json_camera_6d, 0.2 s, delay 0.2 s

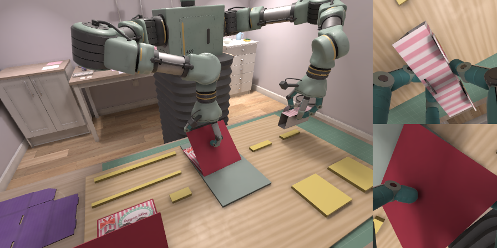R 71 55 629, 7 86 50, -48 -41 78, 48, tips 0 -32 133, 28 16 133, -28 16 133. L 412 -35 673, 1 79 62, -43 -56 71, 26, tips 0 29 146, 11 -12 142, -12 -12 142. Base. Camera 459, -6 -85 -53
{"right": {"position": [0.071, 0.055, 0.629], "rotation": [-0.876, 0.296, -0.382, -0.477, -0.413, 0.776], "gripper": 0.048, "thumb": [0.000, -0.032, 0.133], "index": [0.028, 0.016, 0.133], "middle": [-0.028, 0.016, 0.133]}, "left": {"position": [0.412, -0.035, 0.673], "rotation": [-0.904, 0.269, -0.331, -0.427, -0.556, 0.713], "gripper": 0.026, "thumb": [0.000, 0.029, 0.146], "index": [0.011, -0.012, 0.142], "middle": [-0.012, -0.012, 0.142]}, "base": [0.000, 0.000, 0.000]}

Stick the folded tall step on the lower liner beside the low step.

{"right": {"position": [0.071, 0.055, 0.629], "rotation": [-0.876, 0.296, -0.382, -0.477, -0.413, 0.776], "gripper": 0.047, "thumb": [0.000, -0.031, 0.132], "index": [0.028, 0.016, 0.133], "middle": [-0.027, 0.016, 0.133]}, "left": {"position": [0.412, -0.037, 0.672], "rotation": [-0.904, 0.273, -0.330, -0.428, -0.560, 0.710], "gripper": 0.014, "thumb": [0.000, 0.018, 0.142], "index": [0.011, -0.007, 0.141], "middle": [-0.012, -0.007, 0.141]}, "base": [0.000, 0.000, 0.000]}
